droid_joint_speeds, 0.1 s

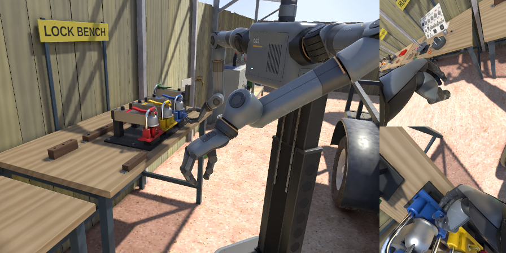R joints -20 94 -77 93 -56 -54 0, 167 -636 942, 78 -63 -6, -9 -2 -100, 29, tips 16 24 123, 26 71 125, 6 69 125, -14 65 121. L joints 64 88 -97 117 36 -29 69, 558 298 1071, 0 0 -100, -99 17 0, 24, tips 17 -27 124, 25 -67 125, 6 -67 125, -14 -67 121. Torso joints 861. Base. Camera 868 881 1437, -41 -85 -33, -91 42 3

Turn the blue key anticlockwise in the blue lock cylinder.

[-0.06, 0.00, -0.02, 0.09, 0.00, -0.11, -0.04, 0.63, 0.000, 0.000, 0.000, 0.000, 0.000, 0.000, 0.000, 0.000, 0.000, -0.004, 0.015, 0.000, 0.00, -0.01, 0.00, -0.01, 0.01, 0.00, 0.00, 0.75, 0.000, 0.000, 0.000, 0.000, 0.000, 0.000, 0.000, 0.000, 0.000, 0.000, 0.000, 0.000, 0.000, 0.000, 0.000, 0.00]
